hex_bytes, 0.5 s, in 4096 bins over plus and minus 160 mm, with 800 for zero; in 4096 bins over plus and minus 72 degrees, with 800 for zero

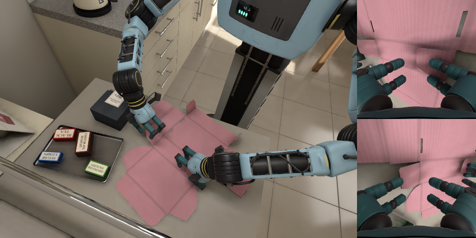R -66 623 377, 27 93 -24, 69 -37 -62, 42, tips 19 -30 114, 19 28 113, -19 28 112, -19 -29 113. L 65 647 258, -37 87 33, 65 49 -58, 40, tips 19 29 113, 19 -28 112, -19 -28 112, -19 28 113. Base. Camera 666, 4 81 58, 100 -5 0

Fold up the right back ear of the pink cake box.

7FC73C7D8800800800A6480080F7FB8008008008008008008008008007FE80B7FC8008008009EF8007FF7F2800800800800800800800800800800800800
